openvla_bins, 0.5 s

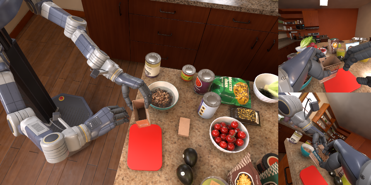R -76 91 785, 52 11 85, 62 -73 -28, 30, tips 16 24 124, 21 69 126, 4 69 125, -12 70 122, -27 72 109. L 0 51 826, 28 94 21, -91 19 37, 41, tips 15 -19 125, 21 -77 126, 4 -73 126, -13 -70 122, -27 -69 109. Camera 885, 0 -56 -83

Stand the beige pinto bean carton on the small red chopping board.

128 128 128 128 128 128 80 128 128 128 128 128 128 128 128 128 128 128 128 128 128 128 120 156 145 94 102 148 69 128 128 128 128 128 128 128 128 128 128 128 128 128 128 128
